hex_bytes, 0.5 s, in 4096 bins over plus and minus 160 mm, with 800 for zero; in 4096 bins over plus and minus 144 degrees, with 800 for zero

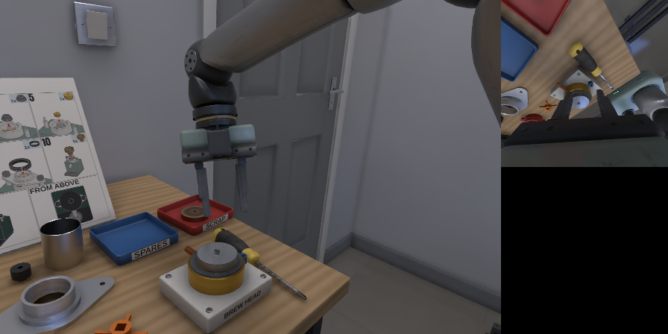R -27 220 467, 16 93 -34, 98 -12 15, 46. Camera 323, 2 31 95, 100 -5 0

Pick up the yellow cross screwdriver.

A328718B9771752648953
